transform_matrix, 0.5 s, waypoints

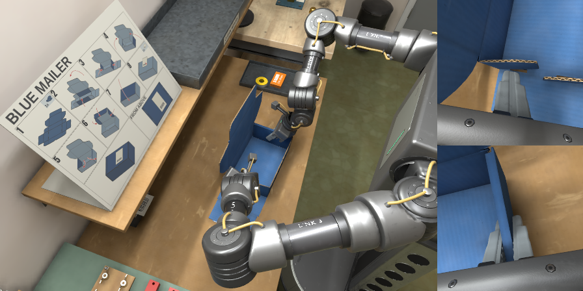R 491 -99 41, 47 3 -88, 6 -100 0, 9. L 503 163 78, 35 -47 -81, -93 -4 -38, 0. Base. Camera 269 705 1073, 29 -52 -80, -87 -50 0
right matrix: 0.881 0.059 0.470 0.491 0.051 -0.998 0.030 -0.099 0.471 -0.003 -0.882 0.041; gripper: 0.009
left matrix: -0.141 -0.925 0.352 0.503 -0.884 -0.043 -0.466 0.163 0.446 -0.377 -0.812 0.078; gripper: 0.000
base: 0.000 0.000 0.000

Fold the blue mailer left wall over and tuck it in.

right matrix: 0.881 0.060 0.469 0.490 0.052 -0.998 0.030 -0.099 0.470 -0.002 -0.883 0.041; gripper: 0.000
left matrix: -0.550 -0.805 0.223 0.470 -0.763 0.375 -0.526 0.277 0.340 -0.460 -0.821 0.072
